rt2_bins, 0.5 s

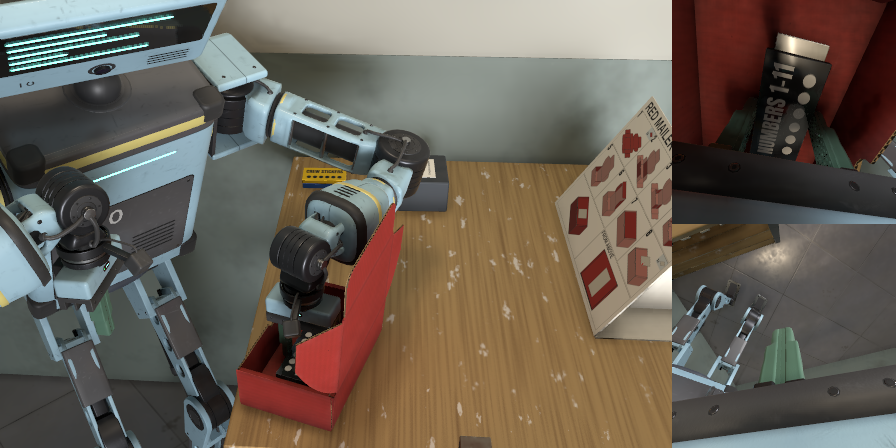R 343 -148 198, 2 -1 -100, 68 -74 2, 0. L 428 136 26, 0 1 -100, -88 -48 0, 55. Base. Camera 1158 -383 917, -64 51 -58, 63 77 -1

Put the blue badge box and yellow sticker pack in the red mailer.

0 128 128 128 128 128 128 249 128 128 143 128 128 128 88 128 128 128
